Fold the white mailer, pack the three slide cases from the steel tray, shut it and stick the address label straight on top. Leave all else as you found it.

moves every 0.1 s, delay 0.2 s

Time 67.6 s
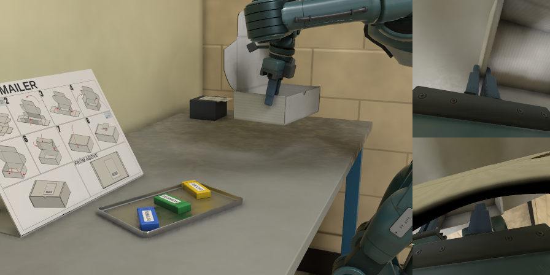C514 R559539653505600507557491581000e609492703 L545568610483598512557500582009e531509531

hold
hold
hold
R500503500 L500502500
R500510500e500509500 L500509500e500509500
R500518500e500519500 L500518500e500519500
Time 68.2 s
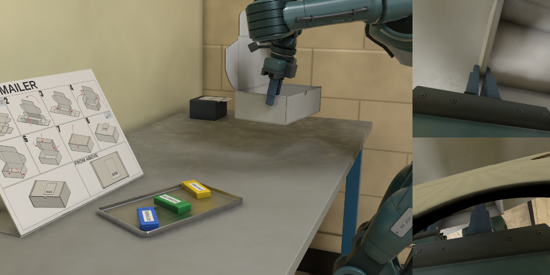C514 R560539653505600507557491581000e609492703 L545568609483598512557500582009e531510531

R500524500e500524500 L500524500e500524500
R500525500e500525500 L500525500e500525500
R500524500e500524500 L500524500e500524500
R500519500e500521500 L500519500e500521500
R500510500e500512500 L500510500e500512500
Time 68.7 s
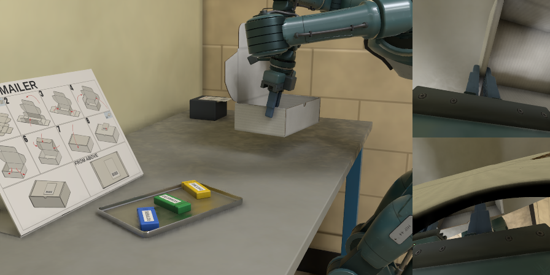C514 R560551653505600507557491582000e609504703 L545581609483598512557500582009e531521531

hold
hold
hold
hold
L497500498
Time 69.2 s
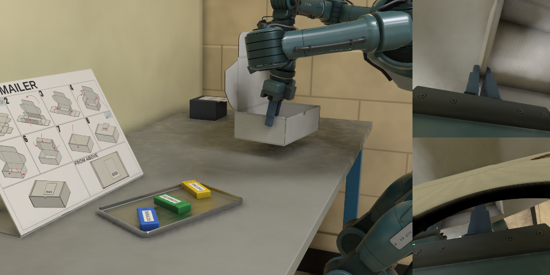C514 R560553653505600507557491581000e609506703 L545583609483598512557500582009e531524531

L483500488501498500500
L467500477501497500500
L459500471500496500500
L458500471500495500500
L459500471500495500500
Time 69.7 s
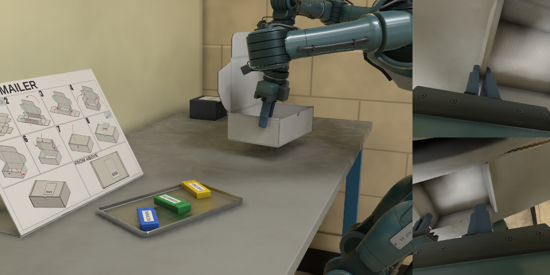C514 R560554653505600507557491581000e609507703 L536583603483598512555500584009e532524521

L459500471500496501500
L458499471500496501500e507493477
L458499471501495500500
L458499471501495500500
L460501471500496500500
